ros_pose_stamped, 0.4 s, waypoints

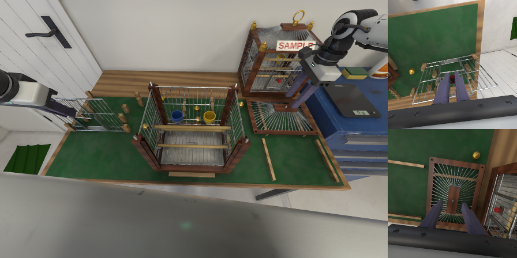R 595 -339 935, 0 0 -100, 100 9 0, 54. L 379 452 993, 36 11 -93, -9 99 8, 14. Base. Head 7 57. Camera 139 9 1350, 54 7 -84, 12 -99 0
right_pose: {position: {x: 0.5954, y: -0.3388, z: 0.9352}, orientation: {x: -0.675, y: -0.737, z: 0.000, w: 0.001}}
right_gripper: {position: 0.0540}
left_pose: {position: {x: 0.3787, y: 0.4520, z: 0.9930}, orientation: {x: -0.037, y: 0.981, z: 0.050, w: 0.184}}
left_gripper: {position: 0.0142}
base: {forward: 0.0000, left: 0.0000, turn_left: 0.000}
head: {pan: 0.122, tilt: 0.998}

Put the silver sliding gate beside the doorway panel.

right_pose: {position: {x: 0.5954, y: -0.3389, z: 0.9352}, orientation: {x: -0.676, y: -0.737, z: 0.000, w: 0.001}}
left_pose: {position: {x: 0.3861, y: 0.4522, z: 0.9930}, orientation: {x: -0.041, y: 0.981, z: 0.051, w: 0.184}}
left_gripper: {position: 0.0000}
head: {pan: 0.120, tilt: 0.998}
